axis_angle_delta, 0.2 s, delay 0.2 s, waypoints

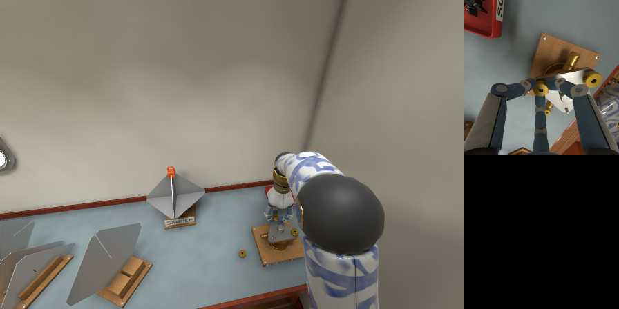R 496 68 101, 0 -1 -100, -99 -14 0, 20, tips 0 -18 146, 14 9 146, -17 7 146. Base. Camera 28 166 669, 83 13 -54, 16 -99 0

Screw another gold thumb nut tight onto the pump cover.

position: -0.1 -0.4 0.2; rotation: -0.02 -0.01 -1.00 18.6; gripper: 0.4; thumb: 0.0 1.7 -0.8; index: -1.5 -1.1 -1.0; middle: 2.0 -1.0 -1.2
base: 0.0 0.0 -0.1
